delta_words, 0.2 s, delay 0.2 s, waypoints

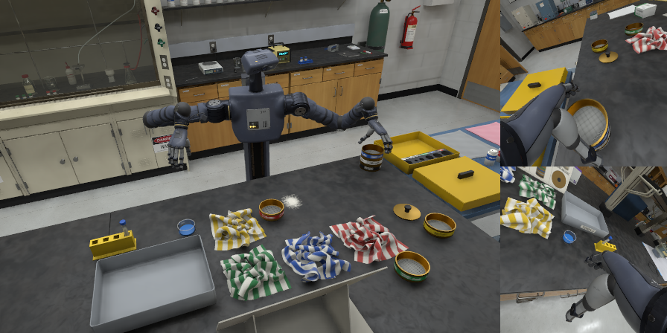R -331 717 1245, 0 100 0, -19 0 -98, 96, tips 15 -12 123, 21 106 124, 4 106 125, -13 107 122, -28 104 102. L 565 788 1402, -23 95 -22, -65 2 76, 96, tips 15 26 115, 21 -120 116, 4 -120 117, -13 -121 113, -28 -116 93. Base. Camera 899, -3 52 85, 100 5 0

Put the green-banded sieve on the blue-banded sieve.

R right 0 ccw 1 L up 36 tipaway 1t501500500i500500500m500500500r500500500l500499499
